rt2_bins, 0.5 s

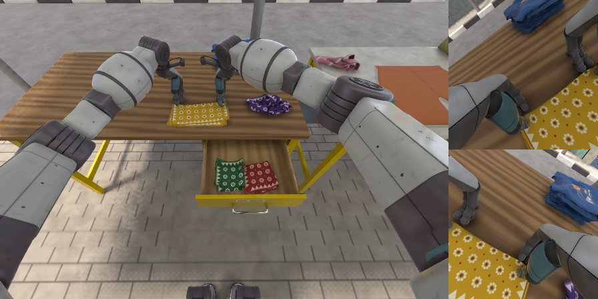R 878 21 829, -39 6 -92, 92 5 -38, 14, tips 21 41 153, 30 75 155, 6 75 155. L 879 227 830, -37 0 -93, -93 6 37, 15, tips 21 -40 154, 30 -75 155, 6 -76 155. Base. Head 0 56. Camera 197 0 1407, 56 0 -83, 0 -100 0

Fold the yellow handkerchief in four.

0 136 127 142 128 128 128 190 128 124 128 128 132 128 128 132 128 136 128 143 128 128 128 191 128 131 128 128 124 128 128 125 128 128 128 128 128 128
